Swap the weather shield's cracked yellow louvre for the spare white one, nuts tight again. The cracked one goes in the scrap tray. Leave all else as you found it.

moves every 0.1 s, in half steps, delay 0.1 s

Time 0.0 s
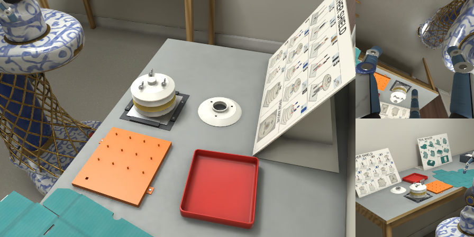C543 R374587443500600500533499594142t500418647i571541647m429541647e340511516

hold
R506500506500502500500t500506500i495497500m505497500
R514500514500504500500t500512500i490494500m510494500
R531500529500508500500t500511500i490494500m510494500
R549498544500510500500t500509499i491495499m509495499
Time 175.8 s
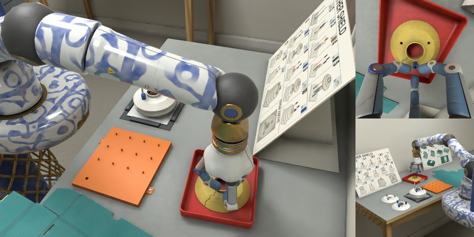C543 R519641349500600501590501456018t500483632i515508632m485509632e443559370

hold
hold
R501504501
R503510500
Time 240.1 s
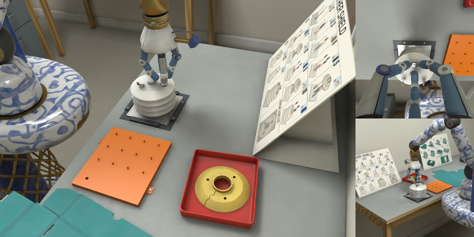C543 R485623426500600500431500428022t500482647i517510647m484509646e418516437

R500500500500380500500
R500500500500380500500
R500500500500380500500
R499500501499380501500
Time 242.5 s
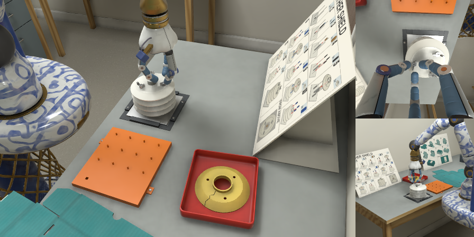C543 R485623426500600500435500576021t500482647i516509647m484509646e418515420

R499518499500462500500t500503500i497499500m502499501
R500516500500472500500t500505500i495497500m503498501
R499508501t500505500m504498500
Rt500505500i495497500m505497500
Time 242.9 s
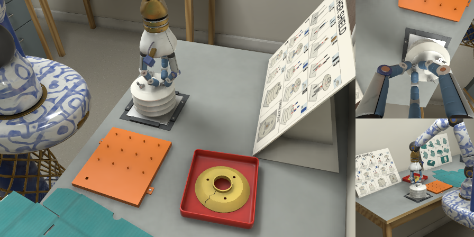C543 R485626426500600500423500563017t500484647i514508647m485509647e419515419

R500500500500510500500t500505500i495497500m505497500
R500500500500552500500t500500499i495497500m505497500
R501500501500596500500t500499499i499499499m506496499
R501500501500618500500m506494498
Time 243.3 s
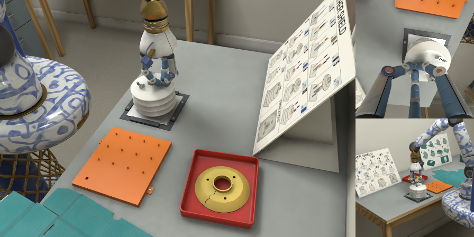C543 R485626426500600500433500574009t500488647i509505648m489508648e419515420

R501500499500622500500t500502500i497499499m503496498
R501500499500622500500t500505498i493497497m506494495
R501500499500620500500t500507497i492496496m507493494
R501500499501620499500
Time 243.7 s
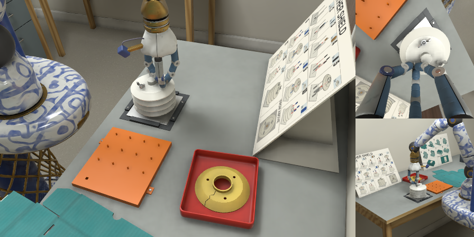C543 R485626427500600500515500599005t500487647i507504646m493508647e420515423

R501500496500622497500i496497498m504493497
R500502497500622500500i495497497m505493496
R500502497500622500500t500504498i493496497m506492496
R499502496500622500500t500505498i492496496m508492495e500502523
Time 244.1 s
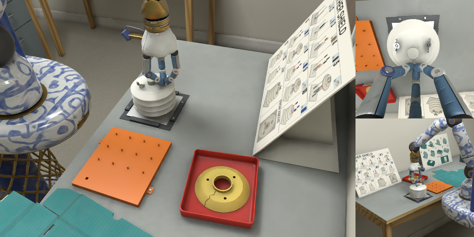C543 R486626426500600500587500550000t500490645i505503645m494507646e420515426

R497502497500622500500t500506497i491495495m509491494
R497502497500622500500
R497502497500620500500
R496502499500620500500
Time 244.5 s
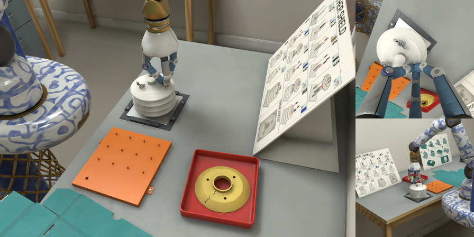C543 R486626426500600500593500463000t500492644i505502645m495507646e420516430

R494502500500622500500
R494502500500622500500
R496502501500622500500t500503499i492497496m507492495
R496504501500622500500t500501500i494498497m505494496
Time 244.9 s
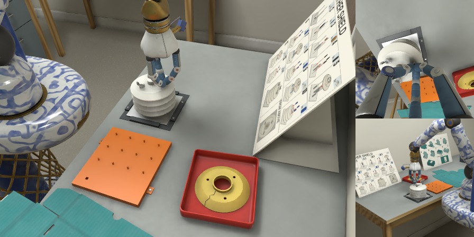C543 R486626425500600500529500404000t500492644i505502645m495507646e419516433

R496504501500620500500e500504528
R497504503500620500500
R499504504500622500500
R499504504500622500500
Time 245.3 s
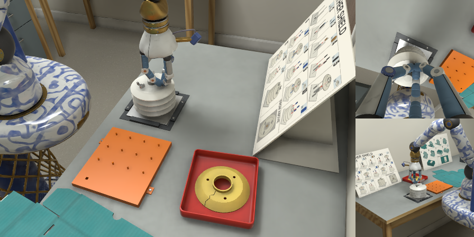C543 R485626425500600500443500418000t500492645i506501645m495507646e419517438

R500504503500612500500i495499498m504495497
R500502503500572500500t500501500i498500499m501498499
R499500501t500499500i501500500m499500500
R500494500t500498500i501501500
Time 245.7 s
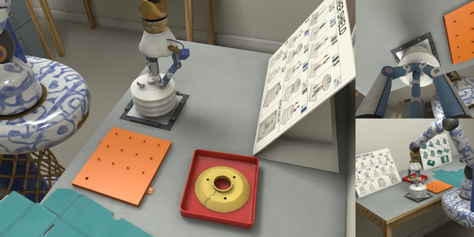C543 R485626426500600500402500479000t500492645i506502646m495508646e419518443

R500488500500492500500t500498500i502501500m498500500
R500486500500454500500t500497500i502501500m497500500
R500490500500414500500t500494500i506504500m493502499
R503494500500394500500t500493501i507506501m492502500
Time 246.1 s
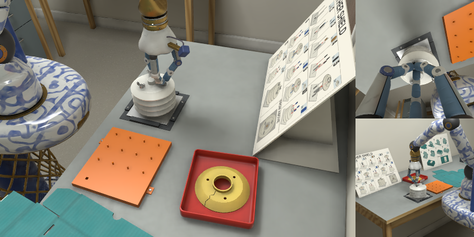C543 R485624426500600500405500467004t500489645i508503646m493508646e418517442

R503498500499390501500i507505501m493501500
R500500500499390501500
R500500500500390500500t500499501i502502500
R500500500500390500500t500499501
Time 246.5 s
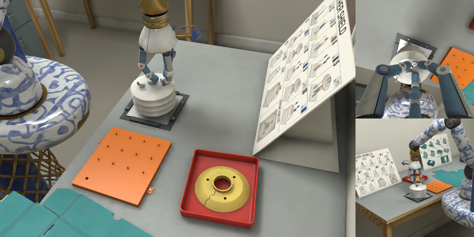C543 R485623426500600499457499410019t500483646i515508646m485510646e418516437

R500500500501390501500
R500500500501390501500
R501498499500390500500
R501498499500390500500
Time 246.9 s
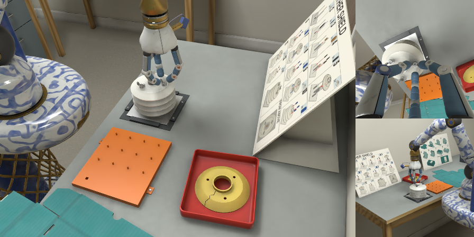C543 R485623426500600500537500407021t500482647i516509646m485510646e418515433

R501500501500390500500
R501500501500390500500
R500500500499390501500
R500500500499392501500
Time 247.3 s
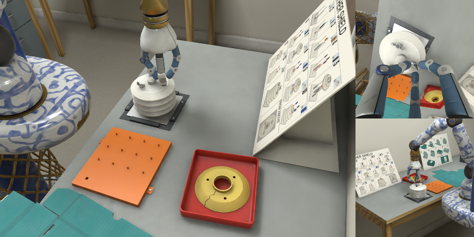C543 R485623426500600500593500463021t500482647i516509646m485510646e418515429

R503500500500398500500e503500494
R500500500500430500500
R500500500500466500500
R500500500500488500500
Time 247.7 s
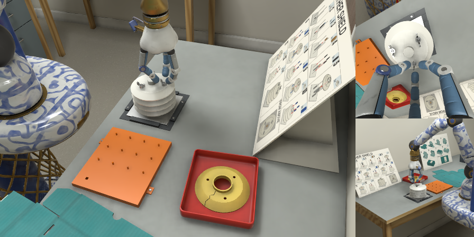C543 R486623426500600500595500531021t500482647i516509646m485510646e418515428

hold
hold
R501508501500474500500
R501518501500452500500t500503500i498499500m501498500
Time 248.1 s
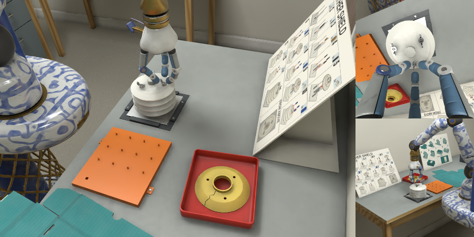C543 R486623426500600500593500536021t500482647i516509646m485510646e418515428

R501516501499466501500t500505500i496498500m503497500
R500508500t500505500
R500502500500500500500t500505500i496498500m504498500
R500500500501510499500t500505500i496498500m504498500
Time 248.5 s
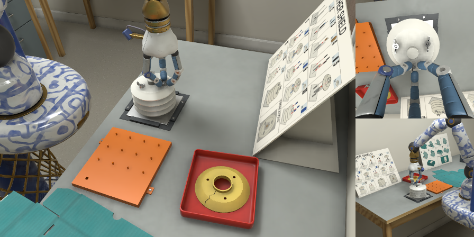C543 R486626427500600499583500556014t500486647i513508646m487508646e420515427

R501500499501544499500t500500499i496498500m499500500
R501500499500582500500t500499499i496497500m499500500
R500500500500602500500i496497500
R499500499500606500500i496497500
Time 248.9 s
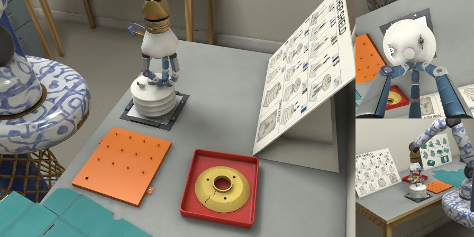C543 R486626426500600500596500528010t500486647i509505647m488509647e420515428

R497500497501604499500i499500499m500496499
R499500499501604499500t500504498i496498497m504492497
R496500499500606500500t500508497i492496495m508489495
R497500500500606500500t500510496i490495494m509488494
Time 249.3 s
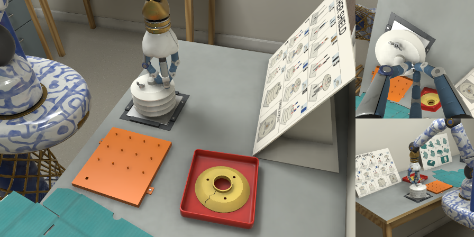C543 R486626426500600500588500453009t500486647i506504646m489512647e420516431

R497500500500604500500t500507497i495497497m506489496e500504523
R497500500500604500500t500507496i494496496m505492496
R496500501500606500500i493495495m506492495
R496502501501606499500t500508496m506491495
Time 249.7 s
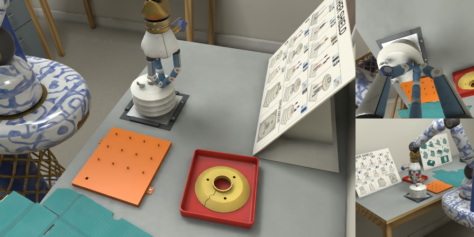C543 R486626426500600500530500405003t500488646i504503645m493509645e420516435

R497500503501606499500i492495495
R497500503500598500500t500506498i494496497m504494497
R500500503500562500500t500502499i498499499m501497499
R500498503t500500499i500501500m499499500
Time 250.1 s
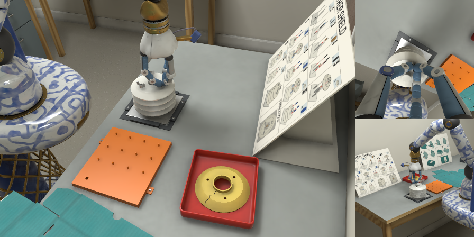C543 R485626426500600500456500410004t500487646i504502645m494511645e420517438

R500492503500504500500t500499499i501501499m497499500
R501486501t500498499i501501499
R500484500t500498500i502502500m496499500
R499490501t500496500i506504501m493500501
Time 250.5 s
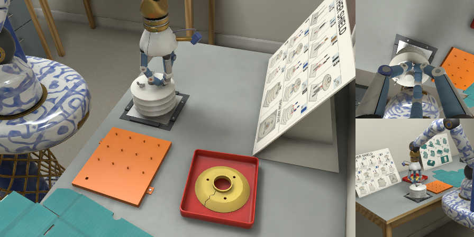C543 R486624426500600500447500415007t500486646i505503644m494513645e419516439

Rt500497501i509505502m492499502
Rm494498502
Rm497498501
Ri503502501
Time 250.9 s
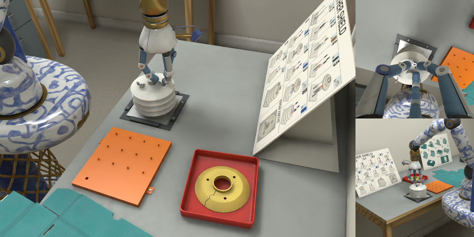C543 R485623426500600500447500415018t500482646i513508646m486511646e418516439

Rm499499500
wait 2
R500492500500452500500
R500486500500404500500
R499488499500386500500
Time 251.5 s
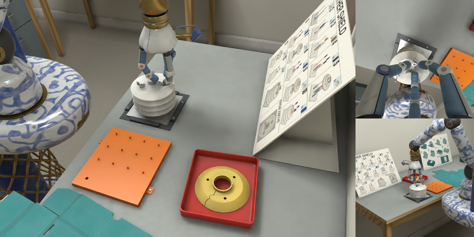C543 R485623426500600500458500409021t500482647i516509647m484509647e418516438

R496496499499384501500
R496498499499384501500
R493500499501384501500
R487500499501386501500
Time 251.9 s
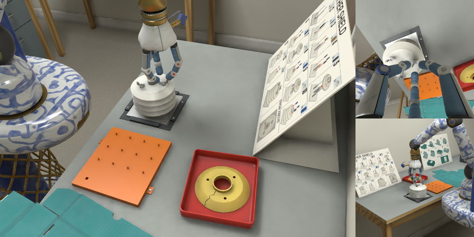C543 R485621426500600499541499409021t500482647i516509647m484509647e416514433

R484498499500386500500
R482498498499384501500
R482500498499384501500
R482500498500384500500
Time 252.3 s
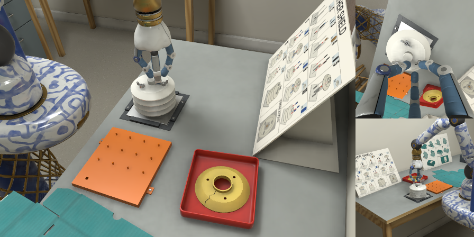C543 R482621426500600500596500471021t500482647i516509647m484509647e414513429

R480500497500384500500
R482500498499384501500
R482500498499384501500
R482500498499384501500
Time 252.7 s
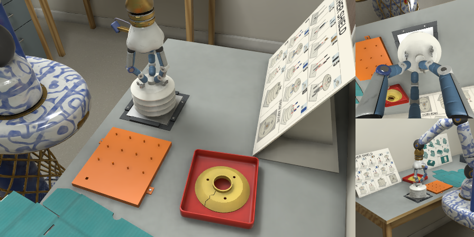C543 R478621425501600500584500554021t500482647i516509647m484509647e410512426

R480500497499384501500
R482500498499386501500
R484498499500384503500
R487498499499384501500
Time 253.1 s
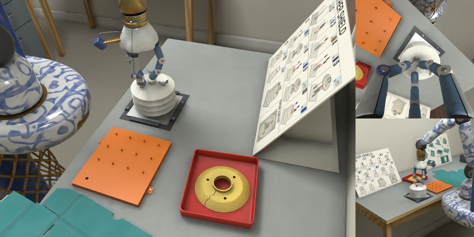C543 R474621425500600500514500599021t500482647i516509647m484509647e407511424

R490500499500384500500
R493500499500384500500
R496500499499384501500
R497504500499384501500
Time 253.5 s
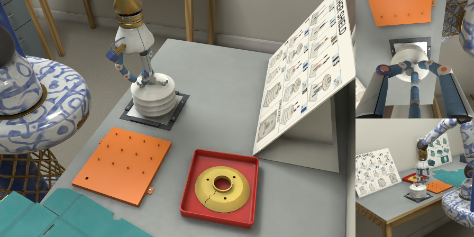C543 R471621425500600500434500576021t500482647i516509647m484509647e405510423

R499508501500392500500
R500506500500426500500
R500502500500464500500
Re501500490
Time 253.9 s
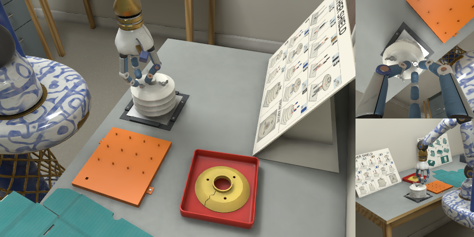C543 R471622425500600500401500512021t500482647i516509647m484509647e406511422

R500498500500498500500
hold
hold
R499510499500502500500
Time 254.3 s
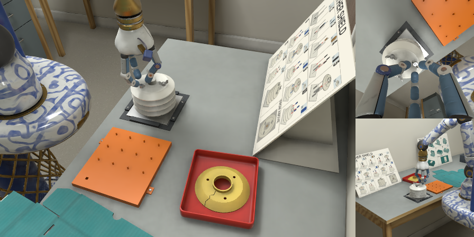C543 R471622425500600500400500507021t500482647i516509647m484509647e406510421

R499518496500504500500t500503500i498498500m503498500
R500516497t500505500i496497500m505497500
R500508500500502500500t500505500i495497500
R500504500500504500500t500499500i495497500m505497500
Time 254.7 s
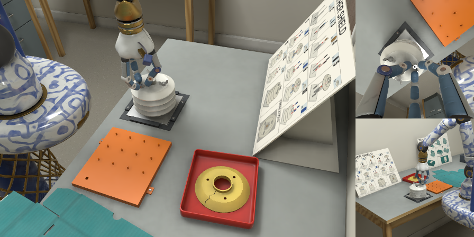C543 R471625424500600500400500509016t500484647i514508647m486508647e408511421

R499502499500512500500i495497500m505497500
R499500499500550500500i499500500m505497500
R501500499500594500500t500504498i497499498m503499498
R501500499501618499500t500509497i493497496m506497496
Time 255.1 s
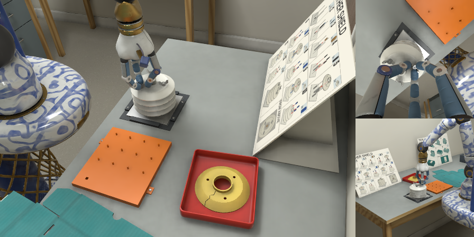C543 R471625424500600500403500525011t500482647i511506648m490505648e408511421

R500500497501622499500t500512495i489494493m509494493
R499500499500622500500i488493493
R499500499500622500500t500509496i492494496m506497497
R499502499500622500500i491494495m508497495
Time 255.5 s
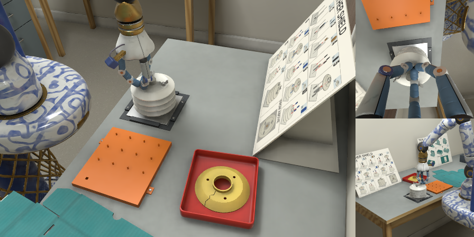C543 R471625424500600500457500591003t500488645i508505645m493502645e408511422

R499502499500620500500
R499502499500620500500
R499502499501622499500
R499502499501622499500
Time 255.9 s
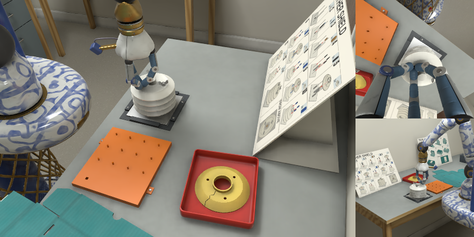C543 R471625424500600500544500590003t500488645i507505645m493501645e408511423

R499502499500622500500
R499502499500622500500
R497502500500622500500
R497502500500620500500
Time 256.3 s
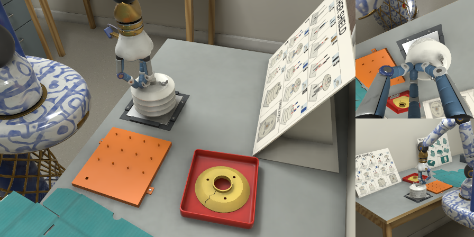C543 R471625424500600500598500521003t500488645i508505645m493501644e407511424

R499502501500620500500
R499502501500622500500
R499502501500622500500
R499502501500622500500
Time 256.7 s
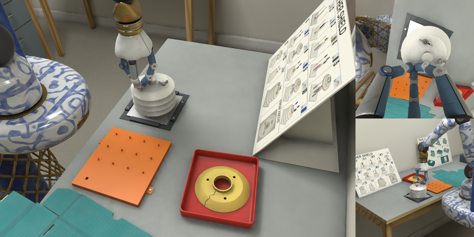C543 R470625424500600500577500437003t500488645i508505645m493501644e407511425

R499502501500622500500
R501502501500620500500
R501502501500620500500
R501502501501622499500
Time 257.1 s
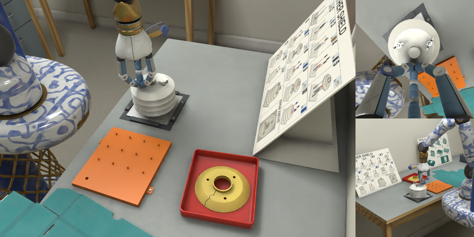C543 R470625424500600500499500400003t500488645i508504645m493501644e407511426

R501502501501614499500m508498496e501502513
R500500500500572500500t500503498i495497497m504500498
R500498500500526500500t500497500i503502500m497505501
R501492499t500494501i507504501m491508502
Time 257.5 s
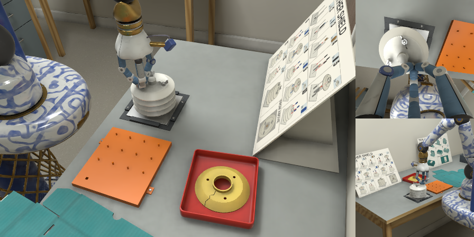C543 R471625424500600500431500428003t500488645i508504645m493501644e407511428

R501486499500492500500t500494502i508505502m490508503
R500486500500450500500t500495501m492507502
R500490500500406500500t500498501m497502501
R500494500499384501500i501500500
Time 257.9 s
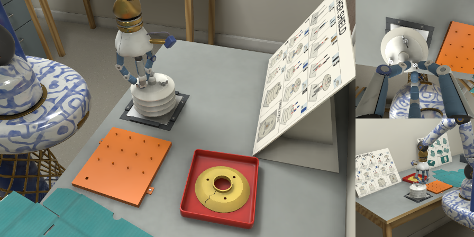C543 R471623424500600500441500420020t500482647i515509647m484509647e406511427

R500498500499380501500
R500500500500380500500
R500500497500378500500
R500500497499378501500
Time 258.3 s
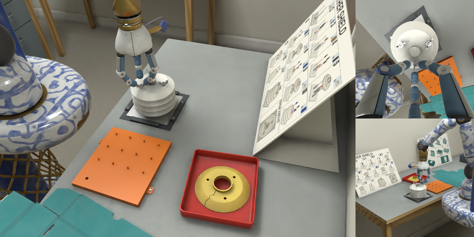C543 R471622424500600500523500403022t500481647i516509647m484509647e405510426

R500500500499380501500
R500500500501380501500
R500500500501380501500
R501500499499380501500
